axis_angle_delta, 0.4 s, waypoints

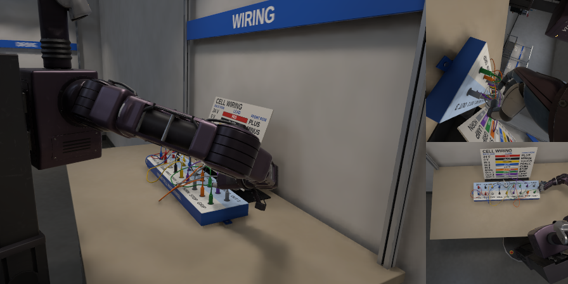R 451 -214 106, 67 57 -47, -65 76 0, 13, tips 13 21 90, 14 57 91, 6 38 58, -9 36 50, -19 34 45. Base. Camera -251 -798 481, 71 66 -25, 69 -73 3

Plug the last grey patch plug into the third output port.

position: -0.8 -0.7 2.7; rotation: 0.56 -0.14 0.82 0.2; gripper: 1.3; thumb: 0.0 0.0 0.0; index: 0.0 0.1 0.0; middle: -0.1 0.0 0.4; ring: 0.0 -0.2 0.5; little: 0.1 -0.1 0.3
base: 0.0 0.0 0.0
